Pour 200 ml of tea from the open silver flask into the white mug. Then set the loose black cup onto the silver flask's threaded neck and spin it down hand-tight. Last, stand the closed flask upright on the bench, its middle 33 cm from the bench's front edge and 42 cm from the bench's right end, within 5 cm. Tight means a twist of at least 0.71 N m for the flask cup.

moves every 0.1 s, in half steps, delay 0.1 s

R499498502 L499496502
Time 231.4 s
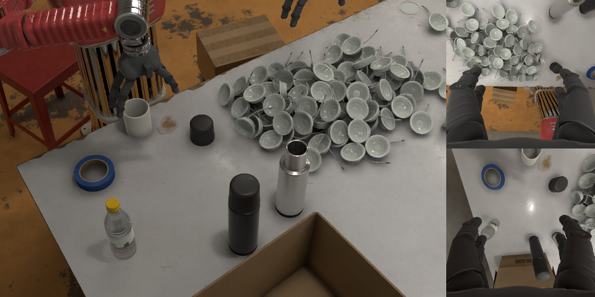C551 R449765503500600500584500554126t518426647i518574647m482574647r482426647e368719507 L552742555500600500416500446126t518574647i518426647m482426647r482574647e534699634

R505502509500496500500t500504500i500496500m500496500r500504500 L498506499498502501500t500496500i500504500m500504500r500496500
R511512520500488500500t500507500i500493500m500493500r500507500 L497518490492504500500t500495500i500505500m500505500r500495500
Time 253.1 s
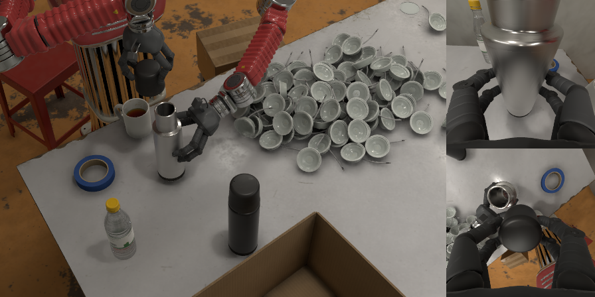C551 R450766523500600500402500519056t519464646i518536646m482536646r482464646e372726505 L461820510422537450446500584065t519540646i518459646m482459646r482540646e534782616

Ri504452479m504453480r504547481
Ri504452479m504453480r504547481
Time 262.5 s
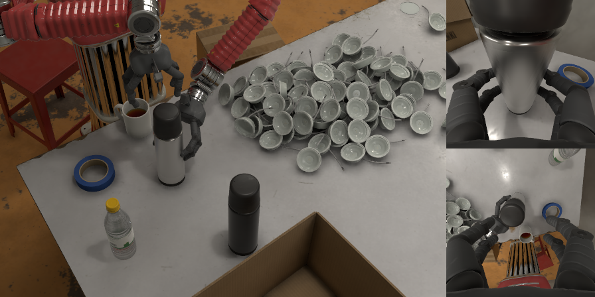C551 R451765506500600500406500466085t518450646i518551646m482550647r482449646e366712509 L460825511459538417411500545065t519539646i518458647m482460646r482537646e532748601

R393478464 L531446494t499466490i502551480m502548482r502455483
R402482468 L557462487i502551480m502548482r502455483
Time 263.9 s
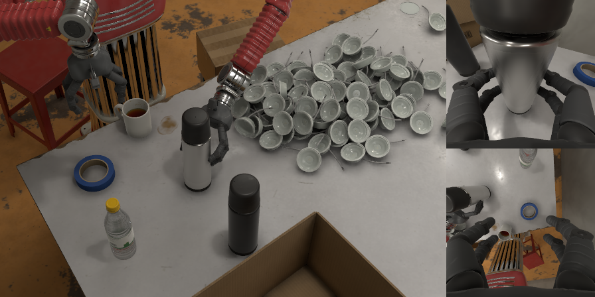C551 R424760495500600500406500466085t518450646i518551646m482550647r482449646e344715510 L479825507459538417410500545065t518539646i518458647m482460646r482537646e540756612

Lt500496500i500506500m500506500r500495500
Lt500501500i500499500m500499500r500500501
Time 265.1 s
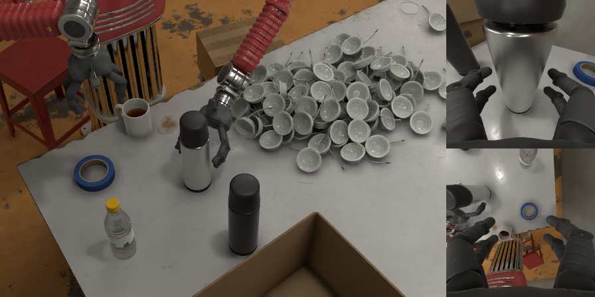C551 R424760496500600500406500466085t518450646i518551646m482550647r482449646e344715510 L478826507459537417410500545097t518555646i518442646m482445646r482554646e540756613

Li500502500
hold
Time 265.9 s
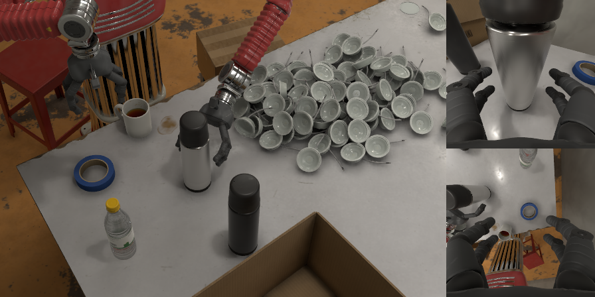C551 R424760495500600500406500466085t518450646i518551646m482550647r482449646e344715510 L480825510459538417410500545096t518555646i518444646m482444646r482556646e542755617

L528456559
L525444553
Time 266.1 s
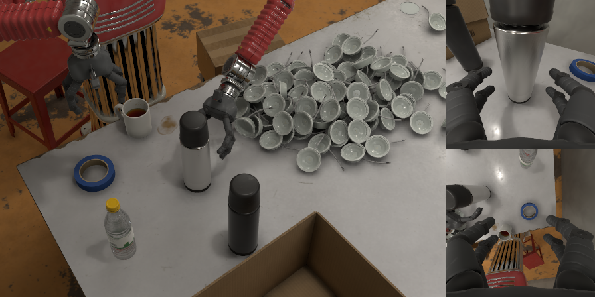C551 R424760496500600500406500466085t518450646i518551646m482550647r482449646e344715510 L483822516459537417410500544096t518555646i518444646m482444646r482556646e545752623

L520434542
L512440530
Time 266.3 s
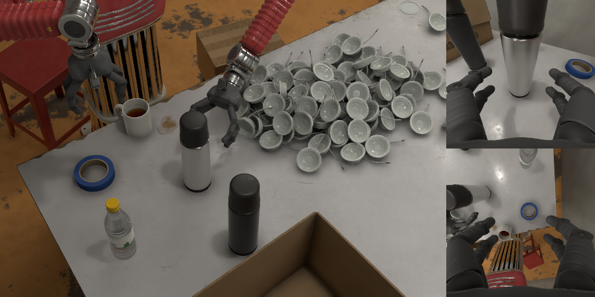C551 R424760496500600500406500466085t518450646i518551646m482550647r482449646e344715510 L486816521459537417410500544096t518555646i518444646m482444646r482556646e547746629

L507454517
L503474510
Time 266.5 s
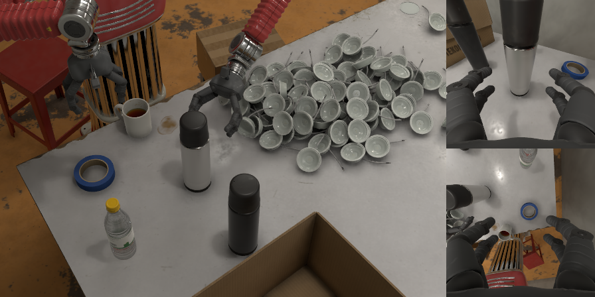C551 R424760496500600500406500466085t518450646i518551646m482550647r482449646e344715510 L487810524459537417410500544096t518555646i518444646m482444646r482556646e548742632

hold
hold
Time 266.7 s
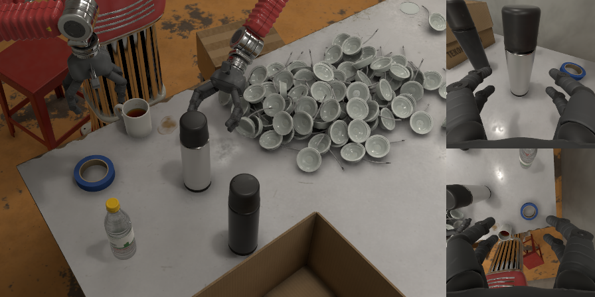C551 R424760496500600500406500466085t518450646i518551646m482550647r482449646e344715510 L487808525459538417410500545096t518555646i518444646m482444646r482556646e548741633

hold
hold
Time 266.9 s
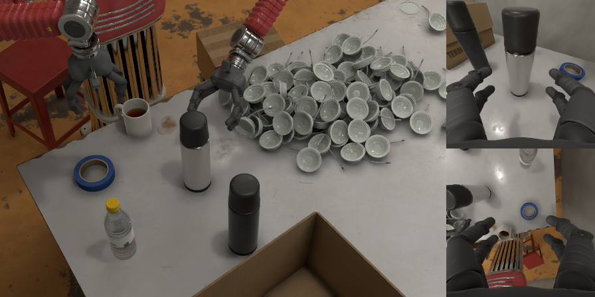C551 R424760496500600500406500466085t518450646i518551646m482550647r482449646e344715510 L487808525459538417410500545096t518555646i518444646m482444646r482556646e548741633

hold
hold
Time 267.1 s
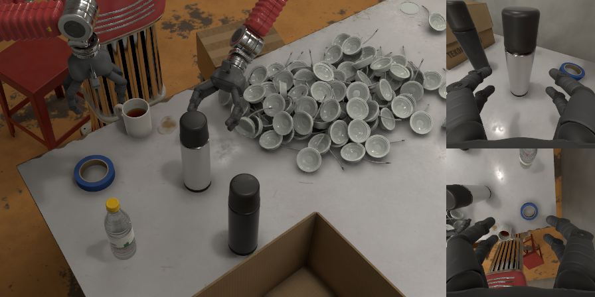C551 R424760496500600500406500466085t518450646i518551646m482550647r482449646e344715510 L487808525459538417410500545096t518555646i518444646m482444646r482556646e548741633

hold
hold
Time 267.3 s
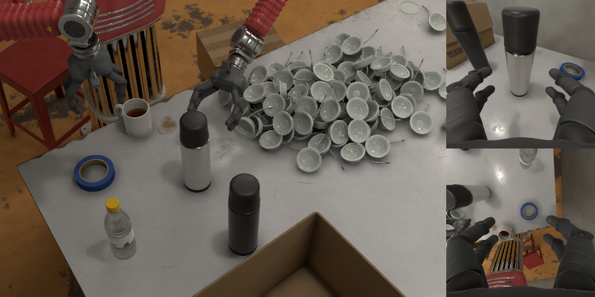C551 R424760496500600500406500466085t518450646i518551646m482550647r482449646e344715510 L487808525459538417410500545096t518555646i518444646m482444646r482556646e548742633

hold
hold
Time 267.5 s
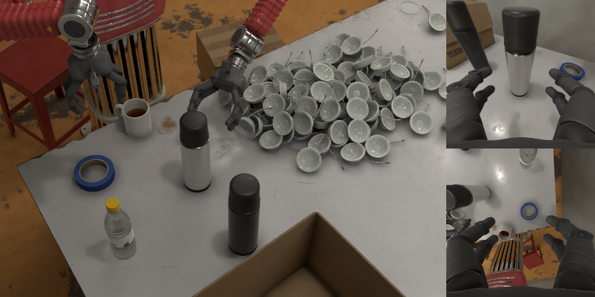C551 R424760496500600500406500466085t518450646i518551646m482550647r482449646e344715510 L487808525459538417410500545096t518555646i518444646m482444646r482556646e548742633

hold
hold
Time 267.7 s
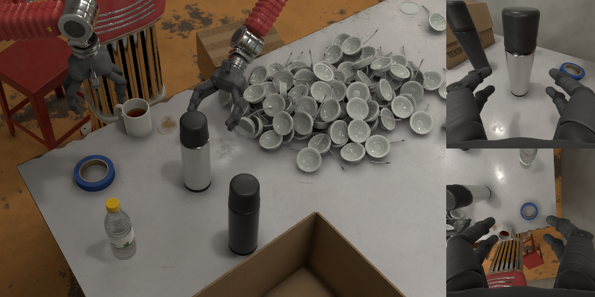C551 R424760496500600500406500466085t518450646i518551646m482550647r482449646e344715510 L487808525459538417410500545096t518555646i518444646m482444646r482556646e548742633

hold
hold
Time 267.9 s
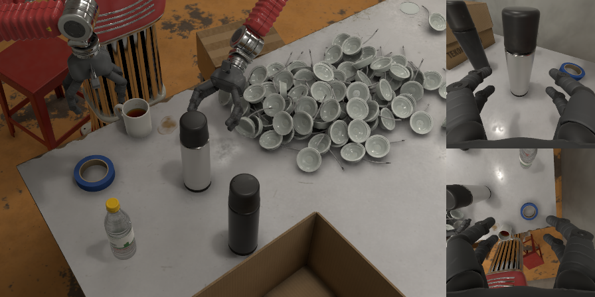C551 R424760496500600500406500466085t518450646i518551646m482550647r482449646e344715510 L487808525459538417410500545096t518555646i518444646m482444646r482556646e548742633

hold
hold
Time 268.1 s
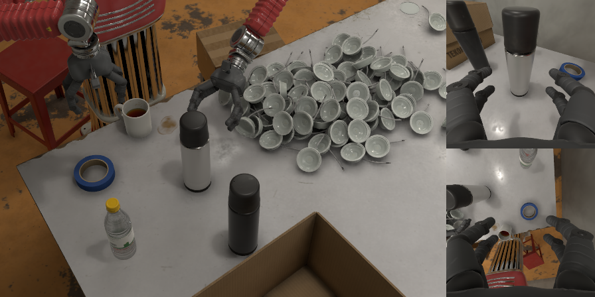C551 R424760496500600500406500466085t518450646i518551646m482550647r482449646e344715510 L487808525459538417410500545096t518555646i518444646m482444646r482556646e548742633

hold
hold
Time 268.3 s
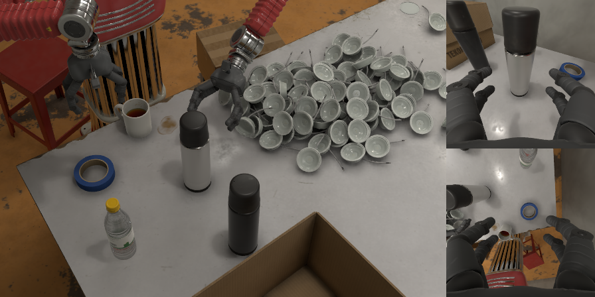C551 R424760496500600500406500466085t518450646i518551646m482550647r482449646e344715510 L487808525459538417410500545096t518555646i518444646m482444646r482556646e548742633

done
